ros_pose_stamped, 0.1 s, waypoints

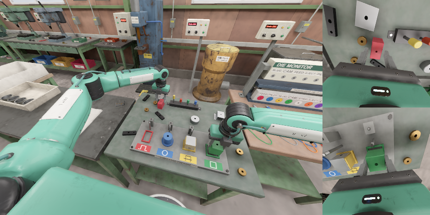R 434 -173 82, 0 0 -100, -1 -100 0, 48. L 718 165 66, 0 0 -100, -12 -99 0, 49. Base. Camera 136 19 559, 70 17 -69, 24 -97 0
right_pose: {position: {x: 0.4337, y: -0.1726, z: 0.0819}, orientation: {x: -1.000, y: 0.005, z: -0.002, w: 0.001}}
right_gripper: {position: 0.0481}
left_pose: {position: {x: 0.7181, y: 0.1646, z: 0.0658}, orientation: {x: 0.998, y: -0.060, z: -0.002, w: 0.002}}
left_gripper: {position: 0.0486}
base: {forward: 0.0000, left: 0.0000, turn_left: 0.000}

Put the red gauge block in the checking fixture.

right_pose: {position: {x: 0.4346, y: -0.1717, z: 0.0694}, orientation: {x: -1.000, y: 0.001, z: 0.001, w: -0.001}}
right_gripper: {position: 0.0381}
left_pose: {position: {x: 0.7174, y: 0.1647, z: 0.0451}, orientation: {x: 0.998, y: -0.062, z: -0.002, w: 0.002}}
base: {forward: 0.0004, left: 0.0000, turn_left: 0.000}
